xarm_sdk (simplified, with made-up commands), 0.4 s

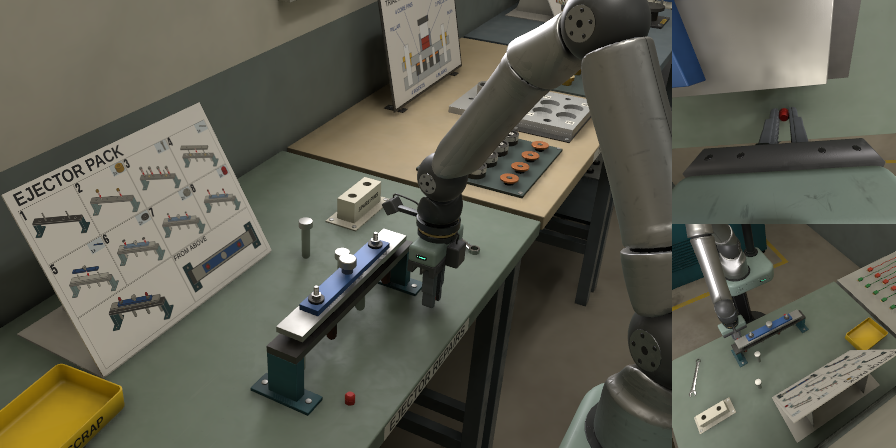R 429 -179 24, 0 0 -100, 0 -100 0, 14. Camera 11 841 795, 44 -74 -50, -86 -52 1
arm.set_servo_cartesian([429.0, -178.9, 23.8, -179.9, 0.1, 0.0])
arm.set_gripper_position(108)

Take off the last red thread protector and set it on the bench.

arm.set_servo_cartesian([429.3, -178.9, 13.9, -180.0, 0.0, 0.0])
arm.set_gripper_position(0)
